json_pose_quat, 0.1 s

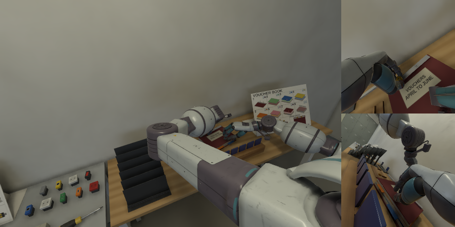R 733 -26 67, 25 53 -81, 34 74 58, 5, tips 21 46 154, 33 71 155, 9 72 154. L 831 79 66, 0 2 -100, -99 -13 0, 12, tips 27 -42 152, 33 -76 154, 8 -72 153. Base. Camera 10 429 822, 83 -11 -55, -20 -97 -10
{"right": {"position": [0.733, -0.026, 0.067], "rotation": [0.068, 0.202, 0.930, 0.298], "gripper": 0.005, "thumb": [0.021, 0.046, 0.154], "index": [0.033, 0.071, 0.155], "middle": [0.009, 0.072, 0.154]}, "left": {"position": [0.831, 0.079, 0.066], "rotation": [0.006, -0.752, 0.659, 0.007], "gripper": 0.012, "thumb": [0.027, -0.042, 0.152], "index": [0.033, -0.076, 0.154], "middle": [0.008, -0.072, 0.153]}, "base": [0.000, 0.000, 0.000]}

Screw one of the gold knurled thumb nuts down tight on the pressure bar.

{"right": {"position": [0.733, -0.025, 0.059], "rotation": [0.067, 0.202, 0.931, 0.297], "gripper": 0.018, "thumb": [0.021, 0.032, 0.156], "index": [0.034, 0.071, 0.155], "middle": [0.009, 0.071, 0.154]}, "left": {"position": [0.833, 0.078, 0.064], "rotation": [0.003, -0.648, 0.762, 0.005], "gripper": 0.000, "thumb": [0.019, -0.068, 0.142], "index": [0.031, -0.062, 0.149], "middle": [0.009, -0.064, 0.150]}}
